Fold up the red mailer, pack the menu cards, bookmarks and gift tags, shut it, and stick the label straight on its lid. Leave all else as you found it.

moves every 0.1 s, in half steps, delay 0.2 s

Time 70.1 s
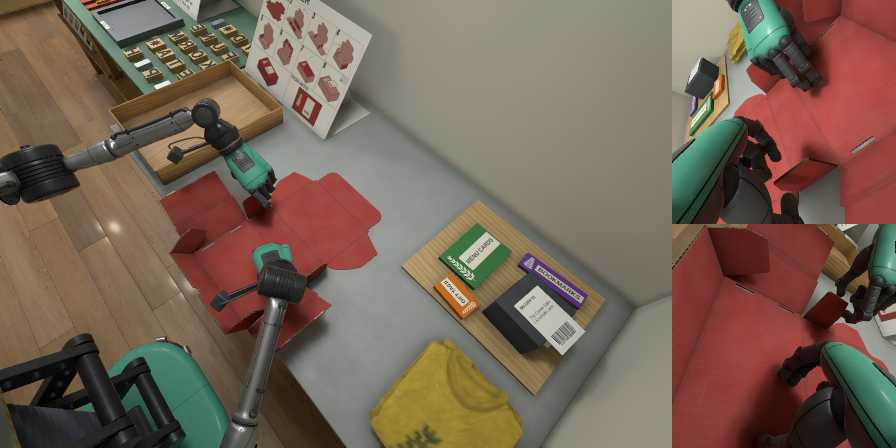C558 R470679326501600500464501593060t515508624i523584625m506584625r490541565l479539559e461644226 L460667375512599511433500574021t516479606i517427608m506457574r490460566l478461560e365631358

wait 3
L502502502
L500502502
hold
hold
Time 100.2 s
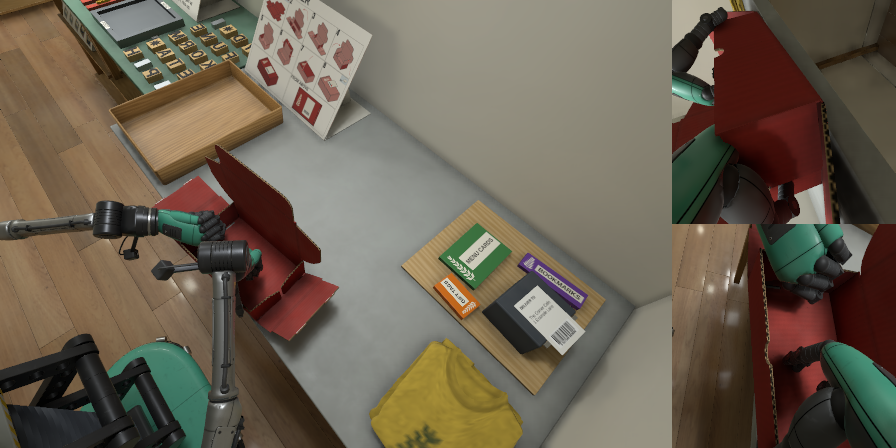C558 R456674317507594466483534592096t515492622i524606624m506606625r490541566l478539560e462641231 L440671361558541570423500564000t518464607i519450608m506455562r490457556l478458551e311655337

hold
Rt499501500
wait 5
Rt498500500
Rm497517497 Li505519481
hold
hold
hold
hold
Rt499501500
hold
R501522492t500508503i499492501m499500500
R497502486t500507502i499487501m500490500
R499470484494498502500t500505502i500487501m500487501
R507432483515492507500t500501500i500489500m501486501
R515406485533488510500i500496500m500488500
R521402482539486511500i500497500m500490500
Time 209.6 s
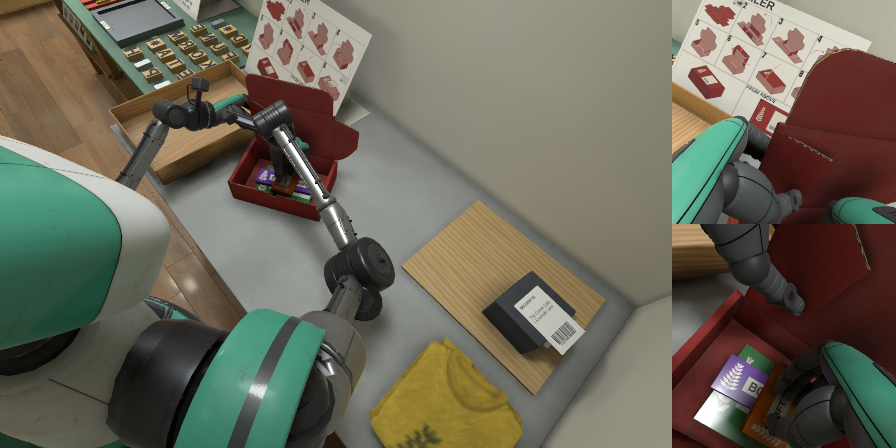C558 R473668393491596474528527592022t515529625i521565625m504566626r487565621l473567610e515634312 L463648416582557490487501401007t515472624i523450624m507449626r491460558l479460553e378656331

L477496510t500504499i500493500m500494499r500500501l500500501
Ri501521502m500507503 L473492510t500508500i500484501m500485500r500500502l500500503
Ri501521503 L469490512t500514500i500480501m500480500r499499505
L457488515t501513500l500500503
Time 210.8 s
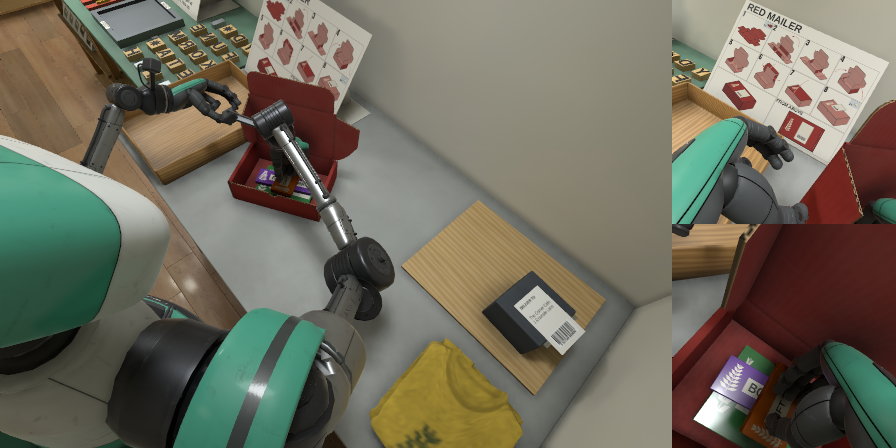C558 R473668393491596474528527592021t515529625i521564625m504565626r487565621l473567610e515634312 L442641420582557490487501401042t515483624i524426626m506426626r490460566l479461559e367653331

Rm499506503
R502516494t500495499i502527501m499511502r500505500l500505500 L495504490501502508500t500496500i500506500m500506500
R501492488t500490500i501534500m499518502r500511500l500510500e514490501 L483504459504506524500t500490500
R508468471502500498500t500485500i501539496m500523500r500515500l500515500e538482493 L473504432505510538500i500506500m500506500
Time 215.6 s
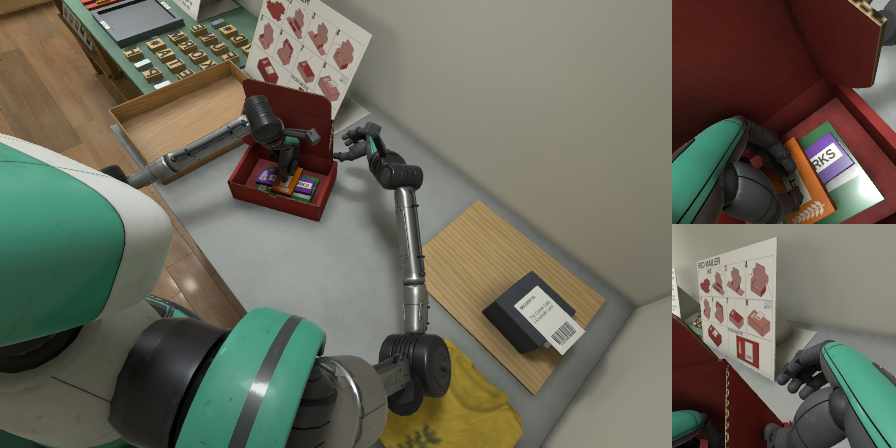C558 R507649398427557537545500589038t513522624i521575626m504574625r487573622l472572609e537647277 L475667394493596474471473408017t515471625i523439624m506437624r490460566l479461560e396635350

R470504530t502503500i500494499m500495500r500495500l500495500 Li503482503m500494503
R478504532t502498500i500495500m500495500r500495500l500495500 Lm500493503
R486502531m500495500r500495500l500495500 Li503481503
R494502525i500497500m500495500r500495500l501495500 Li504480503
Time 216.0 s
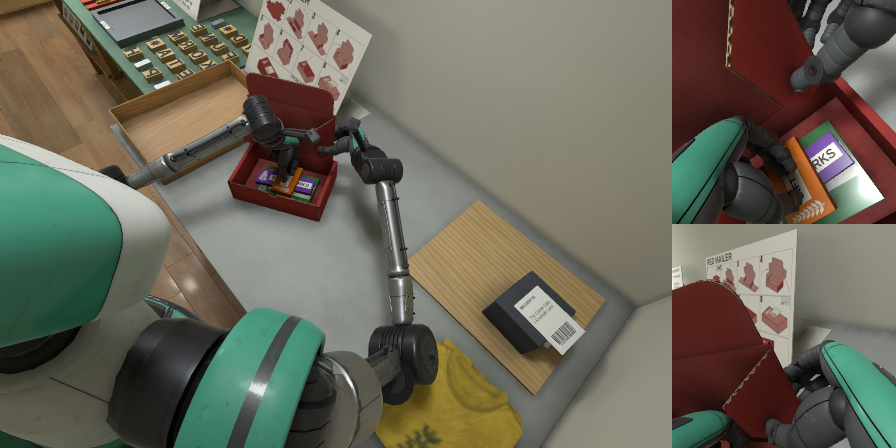C558 R499649403427557537545500589028t513524624i521567625m504568625r487567622l472565609e533648283 L475667394493596474471473408018t515471625i523439625m506437625r490460566l479461560e396635350

R497502516i500495500m500495500r500495500l501495500
R501502508m500495500r500495500l500495500 Li504479503m500492503
R500502502i500496500m500495500r500495500l500495500 Li504479503
R500504500i500495500m500495500r500494500l500495500 Li504478503
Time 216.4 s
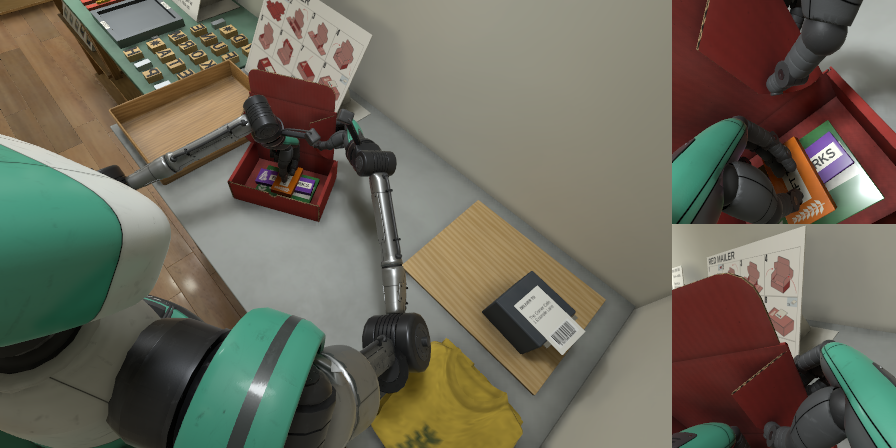C558 R497649406427557537545500589027t514520624i521562625m504561625r487560622l473559609e532647286 L475667394493596474471473408018t515471625i523439625m506437625r490460566l479461560e396635350

R498504500i500495500m500495500r500494500l500499500
R498502498i500495500m500495500r500495500 Li505477503
R496502496i500495500m500495500r500499499
R496504498i500495500 Li505476503m500492503
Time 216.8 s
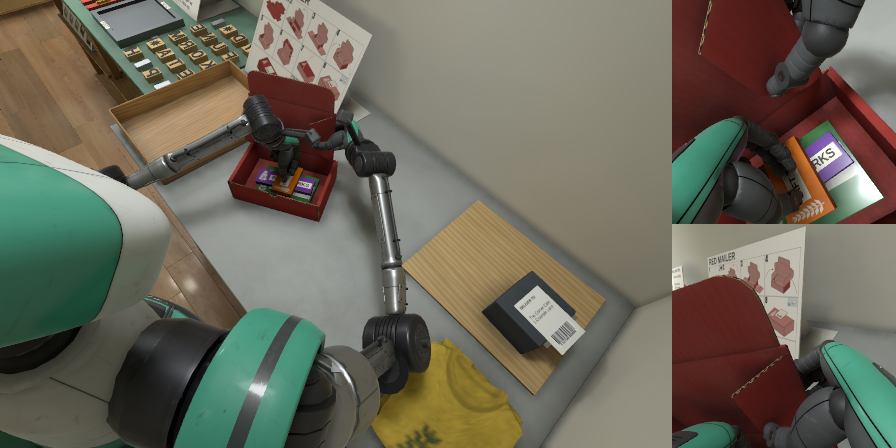C558 R497649405427557537545500589021t514520624i521557625m504555625r487554622l472556610e532648285 L475667393493596474471473408018t515471625i523438625m506436625r490460566l479461560e396635350

Rt502507500i500499499m500499499r501497499l501498499 L498528498
Rt502513499i500498498m501499499r501498499 Li505475502
Rt502517497i500496497m501497498r501497499
Rm500496498r500497499 Li506475502
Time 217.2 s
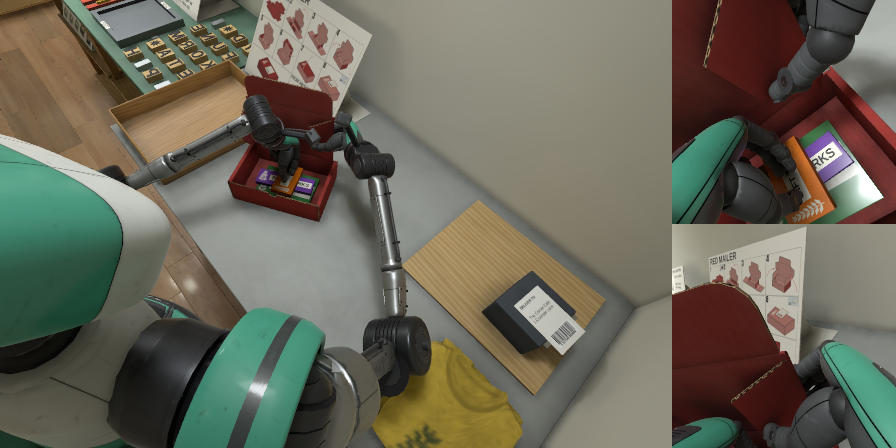C558 R497649404427558537545499589016t514521624i521552625m504552625r487554622l472556609e532648284 L475666393492596474471473408019t515471625i523438625m506436625r490460566l479461560e396635350

Rt501512497i499495499m500493497r500497499 Li505475503m501492503
Rm500494498r500497499
R500502502t500505499i500498500m500497499r501498499
R502502502t500501500i501501500m500501500r501500500l501500500
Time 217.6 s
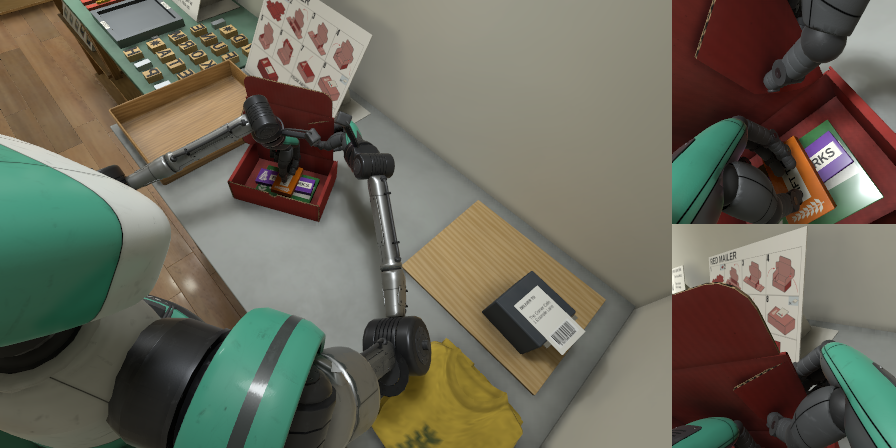C558 R497649404427558537545499589005t515530623i521550623m504551625r487554622l472556609e532648284 L475666393492596474471473408020t515471625i524436625m506435625r490460566l479461560e396635350

Rt501499500i501502500m500502500r500501500l500501500
R504502504i500503499m500502499r500502500l500502500 L498528500m501493503
R510500501t501498499i500503499m500502499r500502500l500502500
R520496496t501498500i500503500m500503500r500503500l500503500 L498528500m500494502
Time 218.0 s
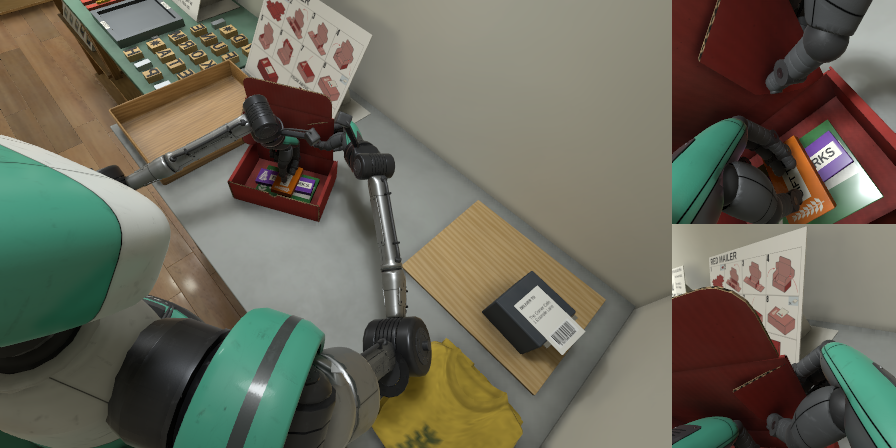C558 R497649404427557537545500589008t514528624i521550624m504553625r488555622l472557609e532648284 L475666393493596474471473408020t515471625i524436625m506435625r490460566l479461560e396635350

R528494494t501493500i500514501m500512500r500508499l501508500
R531494492t501487500i500520501m500521500r500520499l500513500
R539490489t501487500i500519501m501517499r500520499e525488484 Li504477502m500495502
R547486484t501490500i500509501m501508500r500510500l500510500e528484478
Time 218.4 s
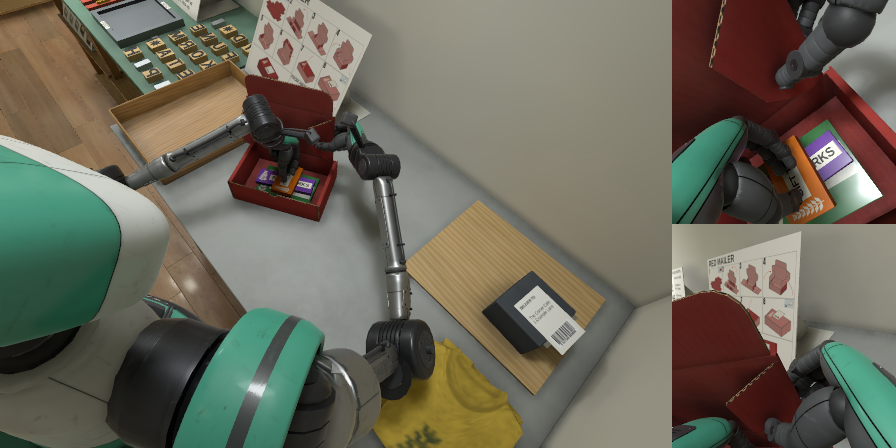C558 R500648403427557537545500589020t515523624i521557624m503559625r487560622l472562609e534647283 L475666393493596474471473408021t515471625i524435625m506434626r490460566l479461560e396635350

R555482480t500498501r500501500
R558478476t500503501r500497500 Li504477502m501496502
R549484480t500506500
R525496492t500506500
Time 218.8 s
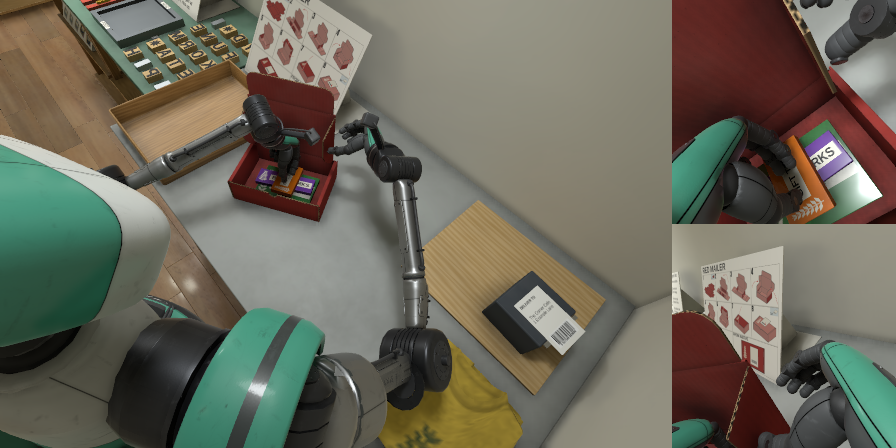C558 R511643397427557537546500589049t515510624i521575625m504575625r488576621l473576610e541644276 L475666393493596474471473408021t515471625i524435625m506434626r490460566l479461560e396635350

Rt500506500
R500504506 Lm500497502
hold
Li503477502m500497501
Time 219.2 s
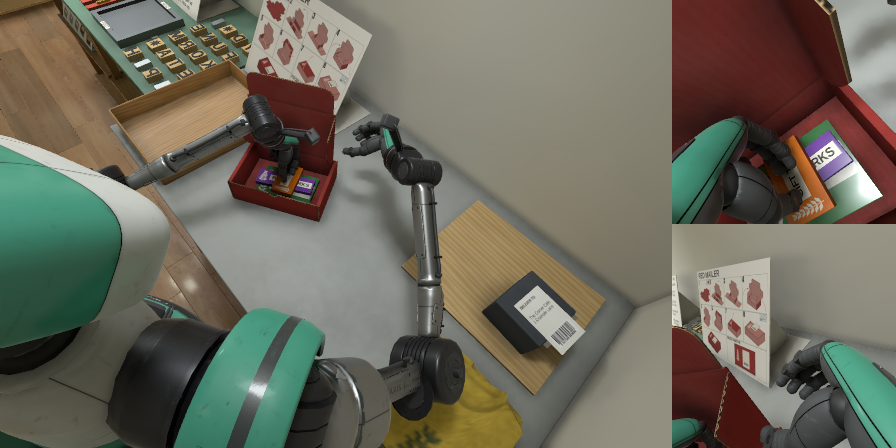C558 R516642395427557537545500589042t516518624i521574625m504575625r487575621l473577610e542643275 L475666393493596474471473408021t515471625i524435625m507435626r490460566l479461560e396635350

Li503478502
R503506508
R503508510
hold
R502504506 Lm500497501
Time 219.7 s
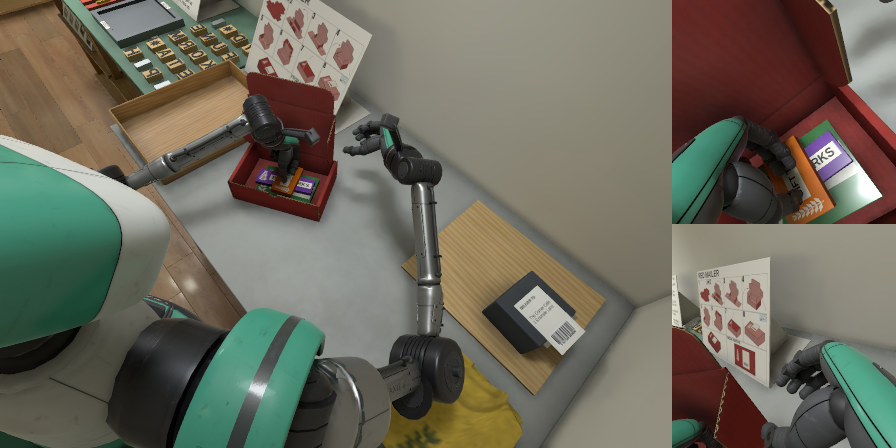C558 R516642396427557537545500589041t516519624i521574625m504575625r488575621l473577610e542643275 L475666393493596474471473408020t515471625i524436625m506435626r490460566l479461560e396635350

Lm500498501
hold
Li504479503
Rt499497501i500505502m500502501r500499500
Rt499488502i501515502m500510502r500488495l501494499 Lm501498501
Rt500477500i502521500m501521501r501473479l504477490
Rt500474497i502524497m502526499r502467455l507463470
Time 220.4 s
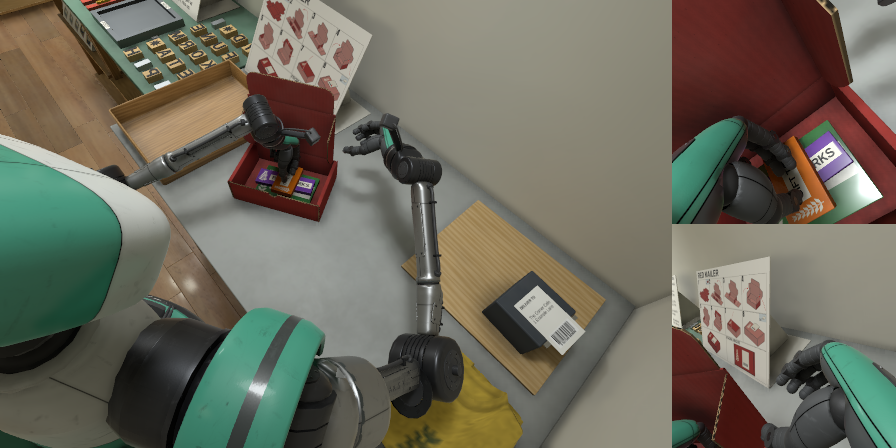C558 R516642396427557537545500589045t515517625i521578627m504576626r488574621l473576610e542643276 L475666393493596474471473408020t515471625i524436626m506435626r490460566l479461560e396635350

Rt500481497m502521498r502481458l504472456
Rr501494474l501490466 Lm500499501
Rl500499484
Ri500501500l501500497 Li503477502
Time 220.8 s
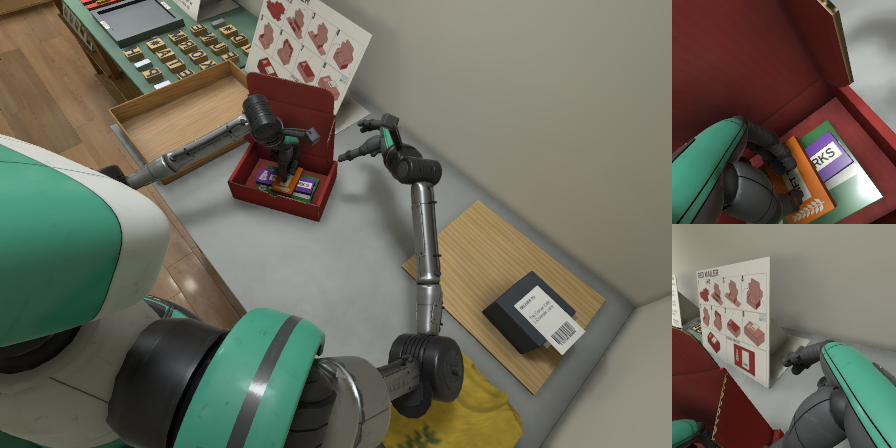C558 R516642396427557537545500589096t515489623i524605625m506605625r490540574l479538570e542643276 L475666393493596474471473408020t515471625i524436626m507435626r490460566l479461560e396635350

R502496504500500498500t500503501i500494501m500497500r500501495l501500496 L496524498m500499500
R504456498497498484500t500508501i500488501m500491500 L493504492e492496505
R504414494494494472500t500513501i500486500m500487500r500501497 L487478485500500502500e477484514
R495394492493492466500t500513500i500489500m500487500 L464456473512498499500i503482501m500501500e447492512
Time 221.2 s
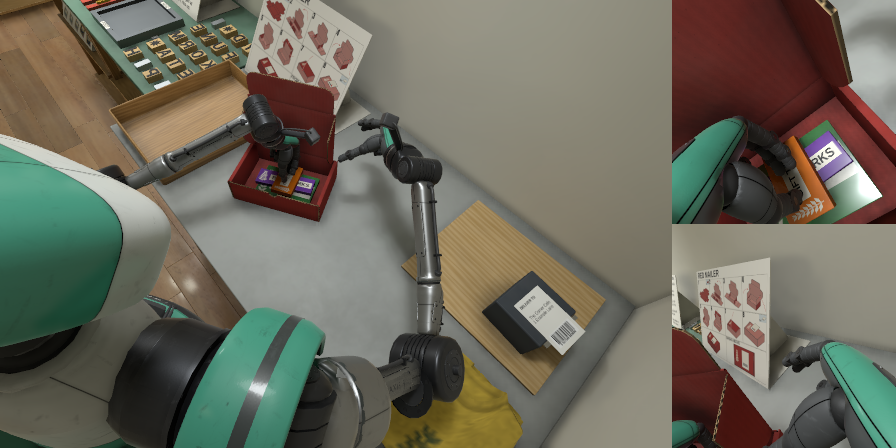C558 R516639395430561536545499589094t515491624i523598626m506602625r490540567l479539560e543641277 L475666392492596473471472408023t515471625i524432627m507434626r490460566l479461560e395635350

R484394495493492462500t500512500i500488500m500487500 L439438462522498494500i500504500
R456404505493492462500t500513500i500487500m500488500 L423432464527498490500i498518499
R429418517493492462500t500514500i500488500m500488500 L420428476529498486500i497519498
R416436528493492464500t500512500i500488500m500488500 L423428496525496484500
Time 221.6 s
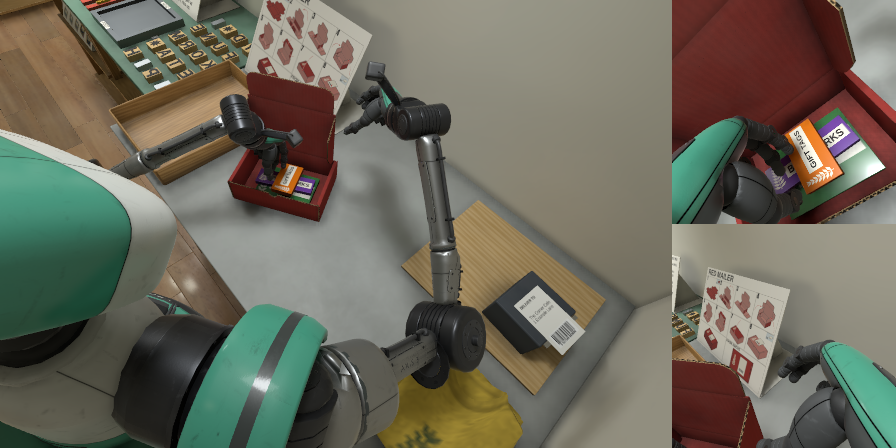C558 R515619395444577530540493592065t515506624i523584625m506587625r490540566l479539559e547631284 L466656387495599485472484405028t515471625i526420628m507435626r490460566l479461560e385634352

R416448534495494466500t500510500i500495500m500488500 L427424514521496480500
R421472540496494472500t500509500i500495500m500495500 L430422523520496478500
R427494540496496476500t500502500i500497500m500495500 L430422523520496478500e418478480
R444516532497498484500t500503500i500497500 L432422523520498478500
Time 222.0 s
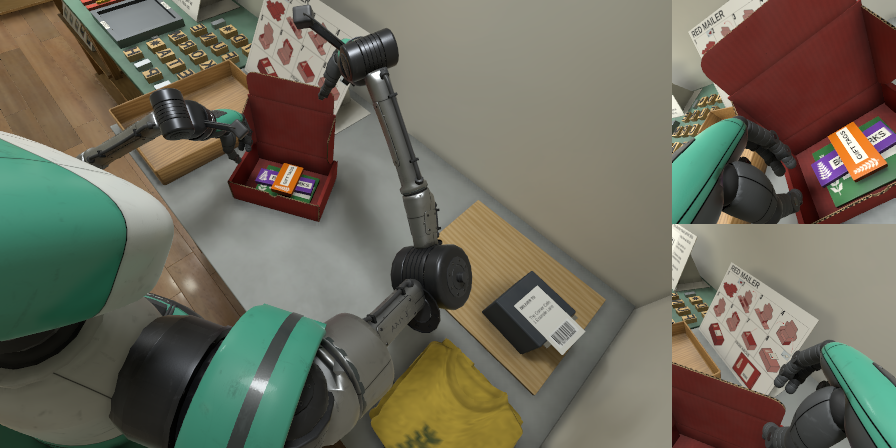C558 R498606401465590524532488594036t515521624i523572625m506572625r490540566l479539559e541618303 L450640388510599504474507404020t515471625i524435626m507435626r490460566l478461560e366634350

R460528523499498492500t501505499i500497499m500496499r500500499 L432422525520498478500e429486469
R475538514t500501500i500499500m500499500r500501500 L432424525520496478500e437492465
R486540507t500504500i500498500m500498500r500500499 L438430523519496481500
R494530502t501509498i500495499m500495499r500500497l500501498 L463456513511498487500
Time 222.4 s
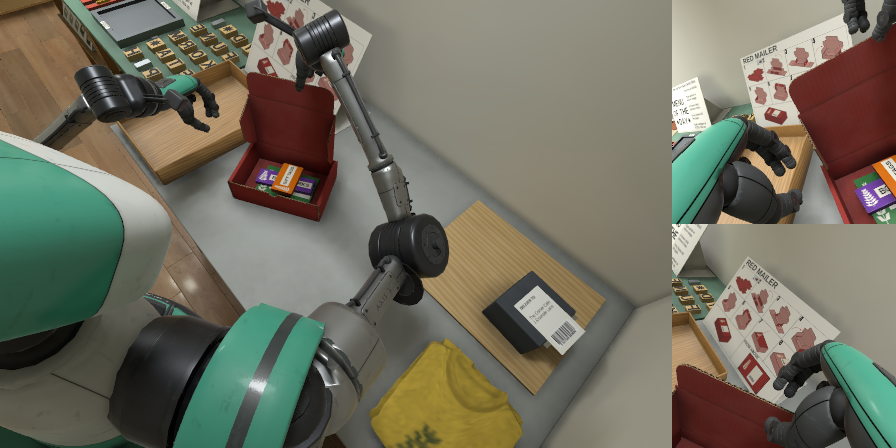C558 R487610407474594521528487595027t515526624i523568625m506568625r490540566l479539559e532614312 L435622394526594520479526406020t515471625i524435626m507435626r490460566l479461560e349630344

R496520500500500498500t500499500i500501500m500501500r500500501l500500501
R496514500r500500501l500500501 L500500500
R496514502500500500500m500503501
hold
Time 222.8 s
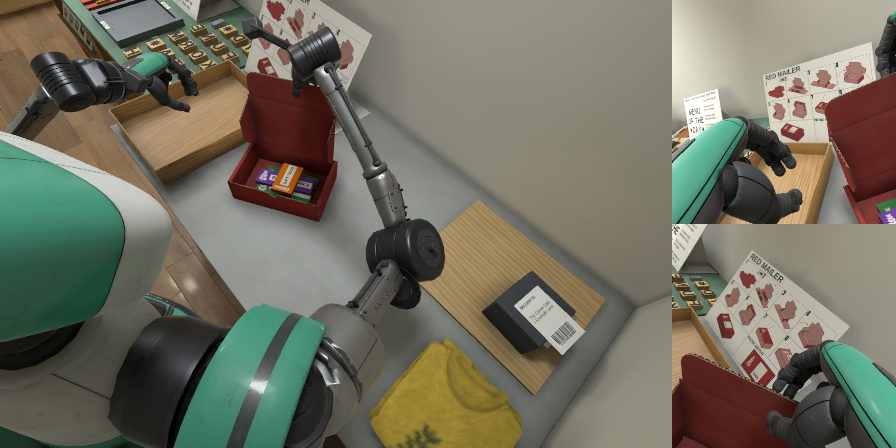C558 R485616408475594521528486595025t515527624i523567625m506567625r490540566l479539559e531617312 L429614397533590527482534408020t515471625i524435626m507435626r490460566l479461560e341628339

R500502500
hold
L500500500
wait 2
R500500498 L500498498
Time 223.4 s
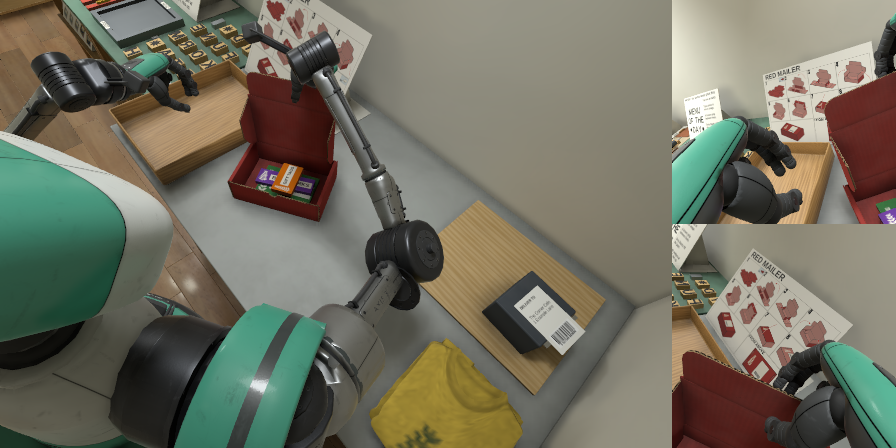C558 R485617408474594521528486595028t515525624i523568625m506568625r490540566l479539560e531618312 L429614397533591527482534408020t515471625i524435626m507435626r490460566l479461560e341628339

R500496494 L500498496
L500498496
hold
hold
Rt500501500i500499500m500498500
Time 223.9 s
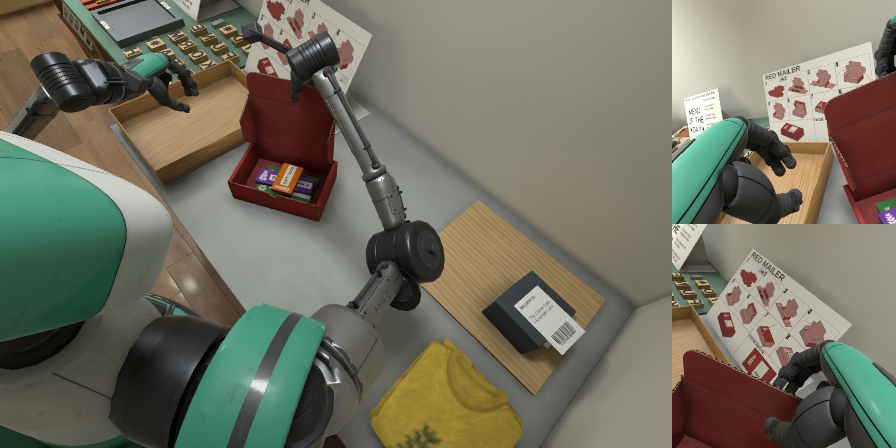C558 R485617408474594521528486595028t515525624i523568625m506568625r490540566l479539560e531618312 L429614396533591527482534408020t515471625i524435626m507435626r490460566l479461560e341628339

Rt500505500i500496500m500495500
Rm500495500
Rt500504500i500496500m500495500
Rt500504500i500496500m500495500
Ri500496500m500495500
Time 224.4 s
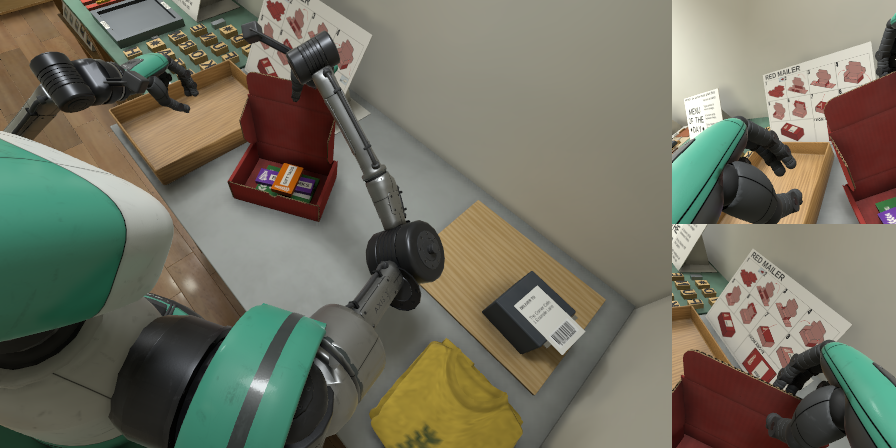C558 R485617408474594521528486595019t515530624i523564625m506563625r490540566l479539560e531618312 L429614396533591527482534408020t515471625i524435626m507435626r490460566l479461560e341628339

Rt500504500i500496500m500495500
Rt500504500i500496500m500495500
Rt500504500i500495500m500495500
Rt500504500i500495500m500494500
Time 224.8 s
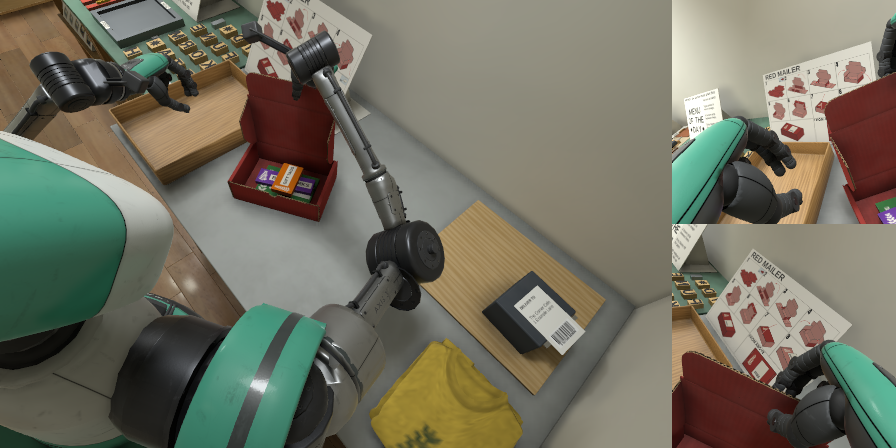C558 R485617408474594521528486595008t515535624i524559625m506556626r490540566l479539560e531618312 L429614396533591527482534408020t515471625i524435626m507435626r490460566l479461560e341628339

Rt500504500i500495500
Rt500504500i500495500m500499499
Rt500504499i500499499m500497498
Rt501515494i498494497m499491495r500500498l500500498
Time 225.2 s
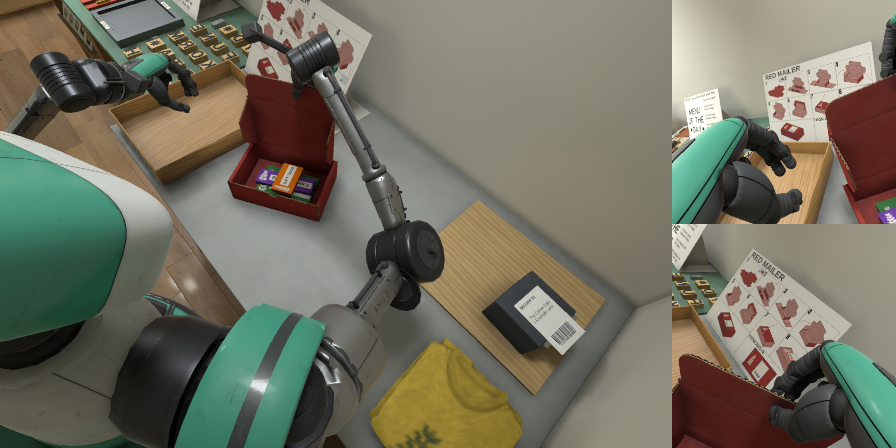C558 R485617408474594521528486595001t515537625i524554626m507552626r490540566l479539560e531618312 L429614396533591527482534408020t515471625i524435626m507435626r490460566l479461560e341628339

Rt503525488i497489494m498486493r500500497l501500497
Rt504529486i497487494m498485492r500500497
Ri497487494m497484491r500500497l501501497
R498500496510500497500r500500497
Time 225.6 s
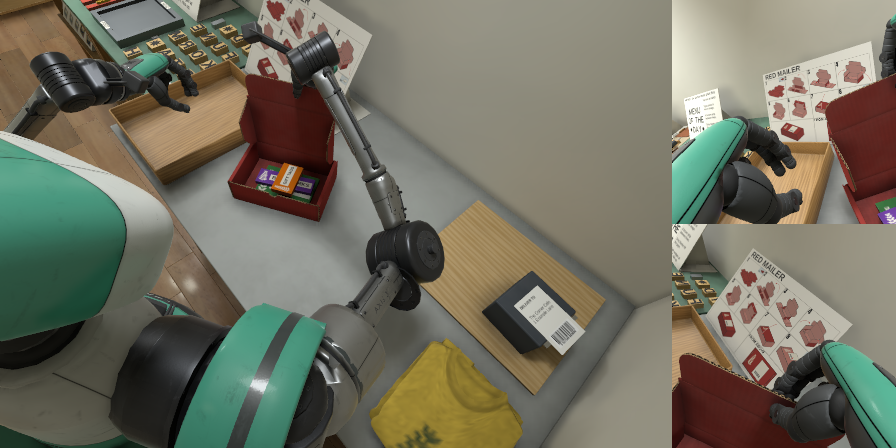C558 R485617408474594521528486595000t516540624i523552624m508551625r490540563l479539557e531618312 L429614396533591527482534408020t515471625i524435626m507435626r490460566l479461560e341628339

R497500490522502494500r500500497l500500498
R497502486525502492500r500500497l500500498
R497504488527500492500
R497504490527500492500r500501498l500501498
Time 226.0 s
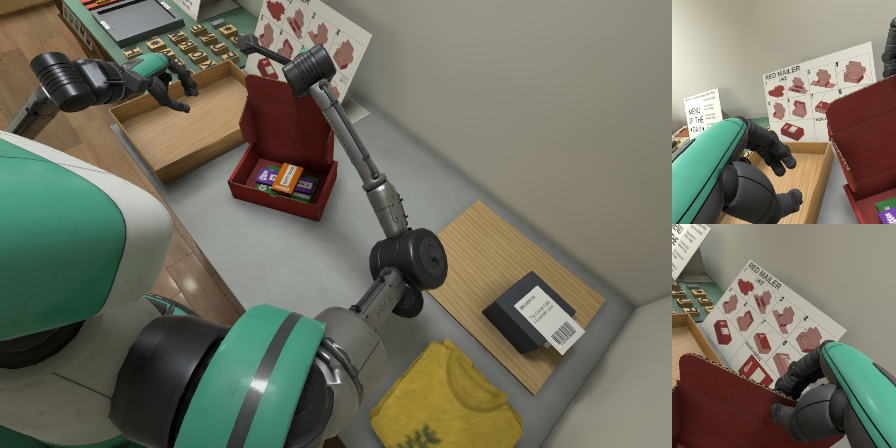C558 R485617407478592533528473592000t515540624i522553625m506551625r490540560l479540554e534621308 L429614396533591527482534408020t515471625i524435626m507435626r490460566l479461560e341628339

R497506490527500492500
R497506490527500492500
R497506490527500492500t503527487i498485494r499501498l500501499e516522469
R499508492528500494500e514520471
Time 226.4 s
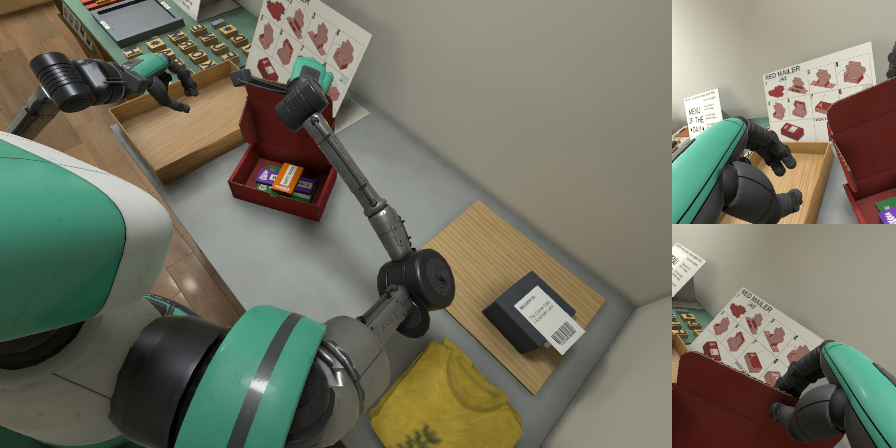C558 R484617405484584552525453585000t515541623i522554625m506552625r490541558l479541552e537627302 L429614396533591527482534408020t515471625i524435626m507435626r490460566l479461560e341628339

R500512496526500494500
R500514498523502492500t502526487r500502499
R500516500523502492500
R500518502525500492500
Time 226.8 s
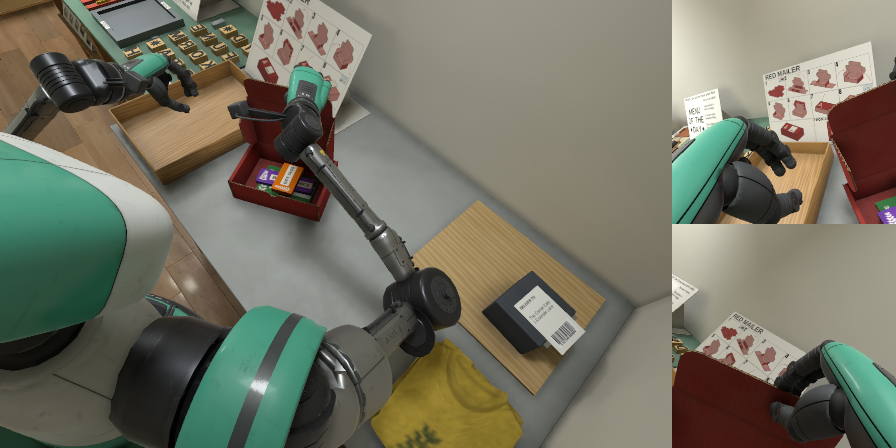C558 R484618404488573567522436574000t516541623i524555626m506552626r490542556l478542551e539632296 L429614396533591527482534408020t515471625i524435626m507435626r490460566l479461560e341628339

R502520502525500492500
R502524504527502492500
R504530506531502492500t501525488i496483492
R504534506531502490500e479544465
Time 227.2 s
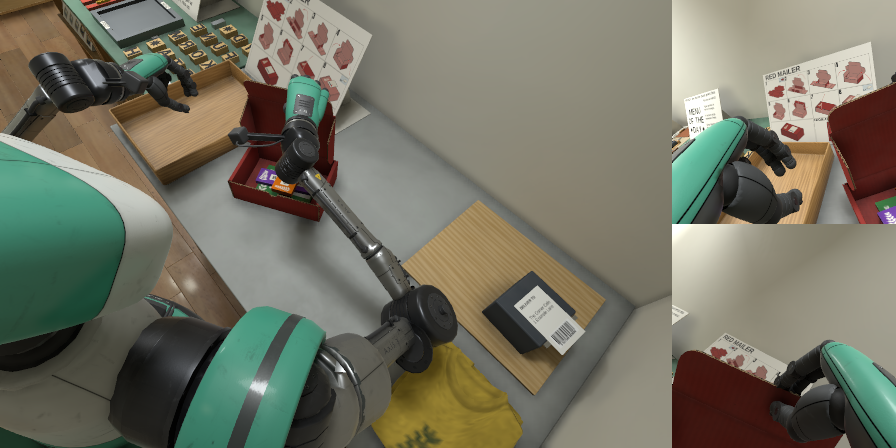C558 R484619403492559581518421559000t516542623i524555626m507552626r490543556l478542551e538638290 L429614396533591527482534408020t515471625i524435626m507435626r490460566l479461560e341628339

R507536508531502490500e474544468
R507538510529502492500e470544472
R507540510523502492500t501523489m498482489
R509538511522502494500
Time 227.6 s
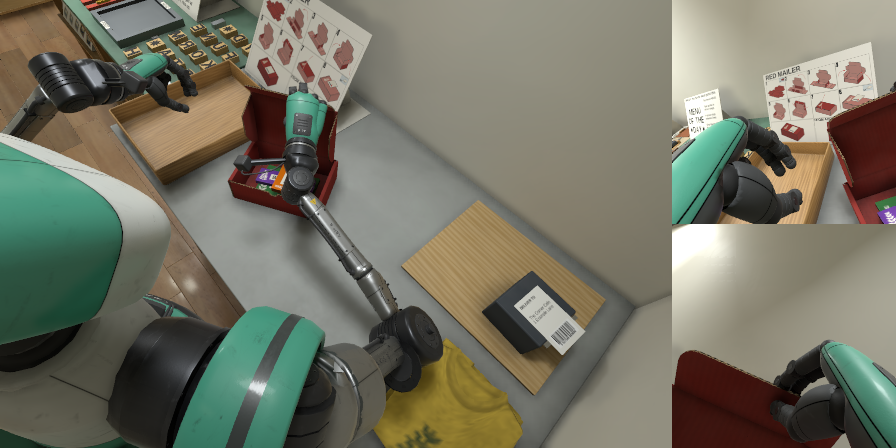C558 R483622404495538592512408538000t516542623i524555626m507553626r490543556l478542551e533647284 L429614396533591527482534408020t515471625i524435626m507435626r490460566l479461560e341628339

R509538511522502494500
R511544513524502494500
R511550515525502492500
R507540512518500495500
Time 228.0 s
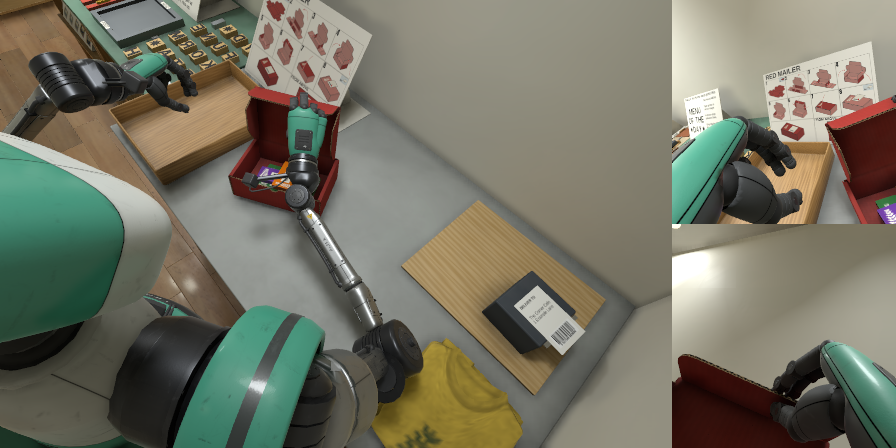C558 R484627405497524597507403524000t516541623i524553625m506553626r490543556l478542551e528652281 L429614396533591527482534408020t515471625i524435626m507435626r490460566l479461560e341628339

Rt502526487i497488494
R504514504500500500500
hold
hold
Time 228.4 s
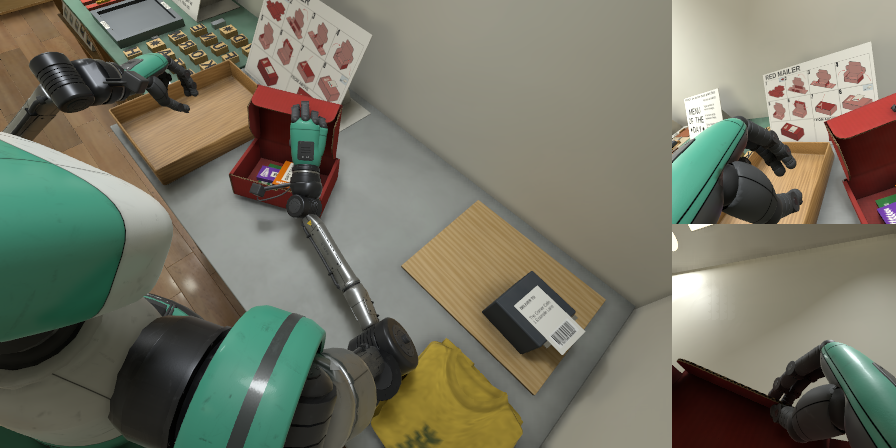C558 R484631407497512599504401512000t515540624i524552624m506553626r490543556l478542551e526653282 L429614396533591527482534408020t515471625i524435626m507435626r490460566l479461560e341628339

hold
R504504500492500503500t502523489i497491496m499484491
R504496494488500505500t501510497i498496499m499493497
R501490486484502505500t501500500i500501500m501500500
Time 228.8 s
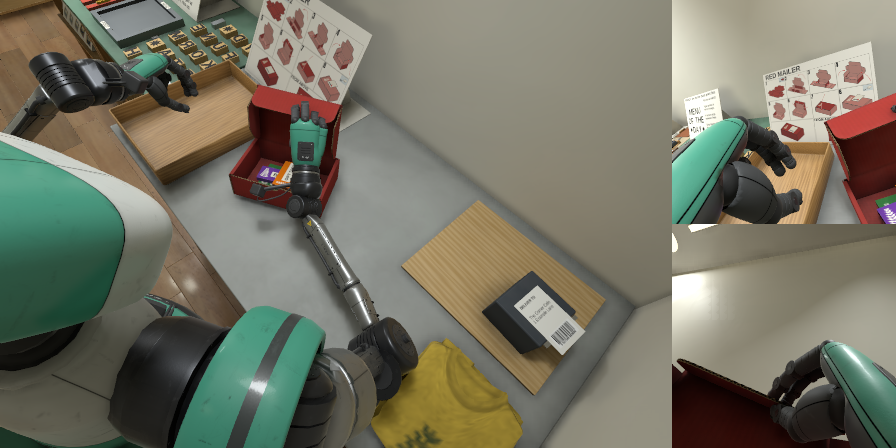C558 R484631407497513599504401513000t514539624i525551624m506553626r490543556l478542551e526653282 L429614396533591527482534408020t515471625i524435626m507435626r490460566l479461560e341628339

R500486478480502505500t500499500m501501500
R499484466478500506500t500499500i501502500m500502500
R503482458477498508500t500498500i500502500m500502500
R513476455469498512500t500496500i500504500m500504500
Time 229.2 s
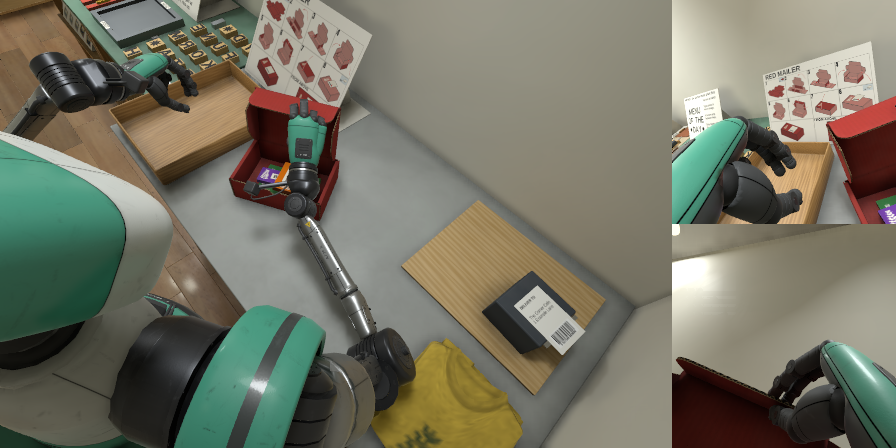C558 R484628401497526597508404526002t515538624i525554625m506556626r490543556l478542551e526656276 L429614396533591527482534408020t515471625i524435626m507435626r490460566l479461560e341628339

R527470456463498517500t500490500i500511500m500511499r500499502l500498504
R543468461455494521500t500486500i499517500m500515499r500498506l500499503e586426494
R556468466452494526500t500486500i499516500m500514499r500499504l501499506e592406495
R559470463448494524500i499508500m500508500r500499506l501499504
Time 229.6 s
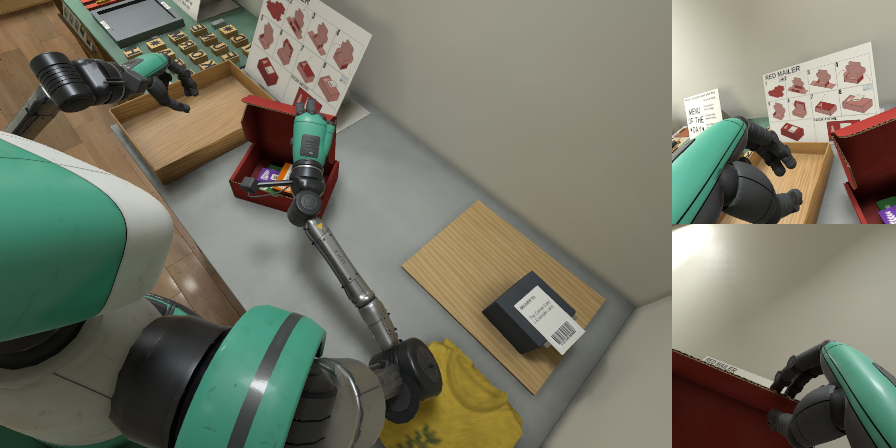C558 R490623392491549587519415550023t515528624i525566625m506567625r490542558l478540554e539646273 L429614396533591527482534408020t515471625i524435626m507435626r490460566l479461560e341628339

R559476457443494518500m500503500r500499505l501499504
R548490448442492504500r500498503l500500502
R536506441445492488500r500500502l500500501
R529516438446490478500r500500501
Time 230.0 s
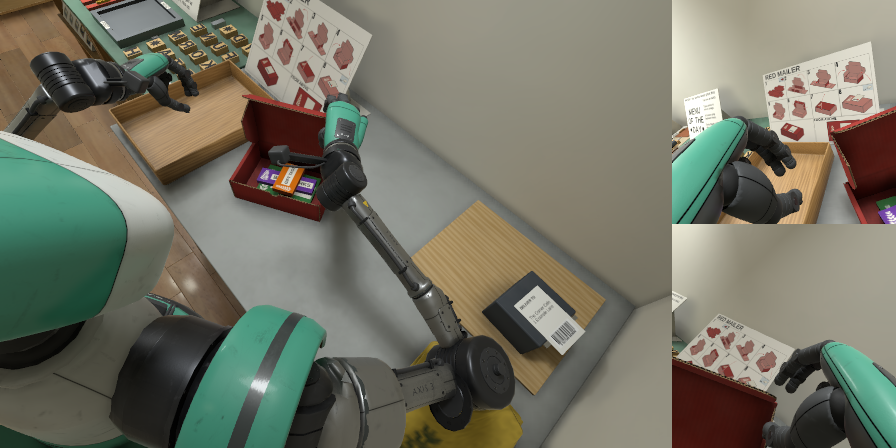C558 R502619384481574565526440576040t515520624i524574625m506575625r490540565l479539559e553630270 L429614396533591527482534408020t515471625i524435626m507435626r490460566l479461560e341628339

R527522438446488476500
R525524438446490474500
R526524440446490474500
R517516461463492483500
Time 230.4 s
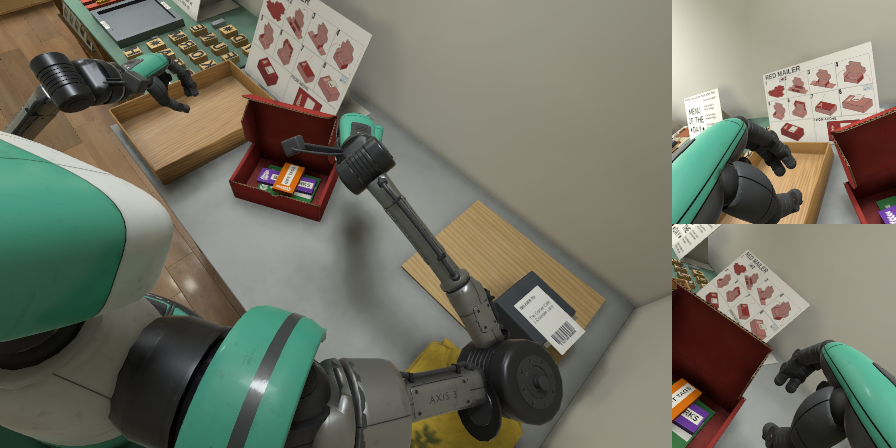C558 R509624369492595530514471595040t515519624i524574625m506575625r490540566l478539559e559615267 L429614396533591527482534408020t515471625i524435626m507435626r490460566l479461560e341628339

R505508486
hold
hold
hold
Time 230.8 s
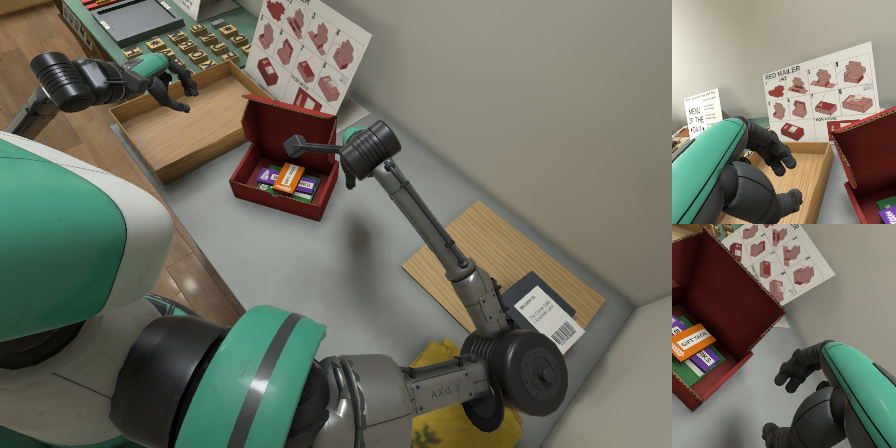C558 R512627361501600509508491599040t515519624i524574625m506575625r490540566l478539559e559612270 L429614396533591527482534408020t515471625i524435626m507435626r490460566l479461560e341628339

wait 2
R498500502
hold
R500500500
hold
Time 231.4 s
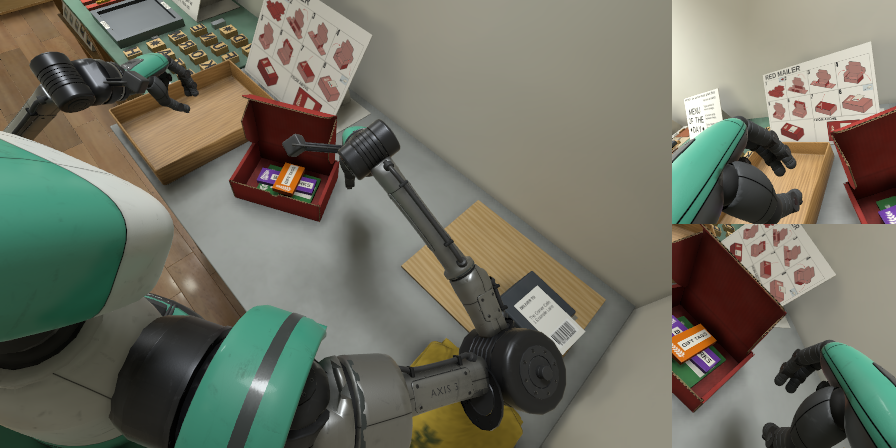C558 R512627362501600509508491599040t515519624i524574625m506575625r490540566l478539559e559612270 L429614396533591527482534408020t515471625i524435626m507435626r490460566l479461560e341628339

hold
Lt502499500i500498500
Lt523489498i502483501m500490503r500501503
Lt544471487i503452494m500466504r499497524l500501510
Lt546454471i502438482m499437494r495463551l494485537
Lt524446459i501449475m498430477r493410536l483444540
